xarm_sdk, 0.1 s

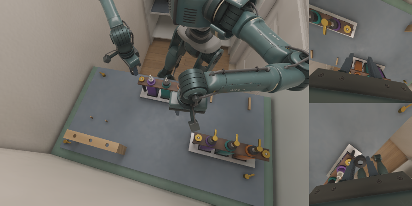R 451 29 182, 0 1 -100, -5 -100 -1, 32. L 439 359 244, 0 0 -100, 66 -75 0, 41. Base. Camera 608 463 783, -19 -36 -91, -77 64 -9
right.set_servo_cartesian([450.6, 29.1, 181.7, -179.6, 0.1, -2.7])
right.set_gripper_position(246)
left.set_servo_cartesian([438.9, 358.8, 244.2, -179.8, 0.1, 41.4])
left.set_gripper_position(317)
base.move(0.0, 0.0, 0.0)

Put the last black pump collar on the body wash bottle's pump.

right.set_servo_cartesian([433.4, 66.1, 219.8, -179.6, 0.1, 14.9])
right.set_gripper_position(200)
left.set_servo_cartesian([438.9, 359.0, 244.2, -179.8, 0.0, 41.4])
base.move(0.0, -0.1, 0.0)
